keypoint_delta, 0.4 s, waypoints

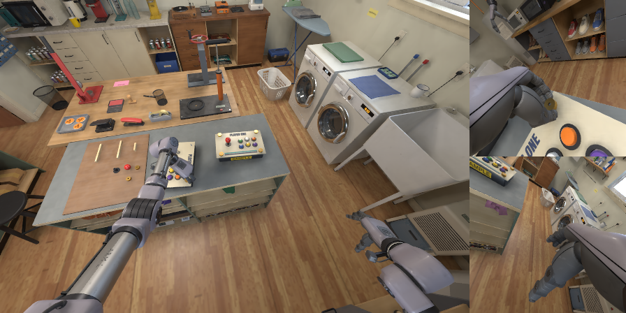R 459 661 81, 0 100 0, 20 0 98, 96, tips 15 -12 123, 26 105 124, 5 106 125, -16 106 122, -40 102 103. L -259 781 355, -1 100 0, -88 -1 48, 23, tips 16 -28 124, 22 -66 125, 5 -65 125, -12 -43 56, -28 -40 51. Base. Head 11 57. Camera 855, 0 84 54, 100 0 0

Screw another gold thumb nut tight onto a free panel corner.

R500500500 L500500499488500464513500537t500505500i500496500m500495500r500501505l501502508 B500500500 E499500
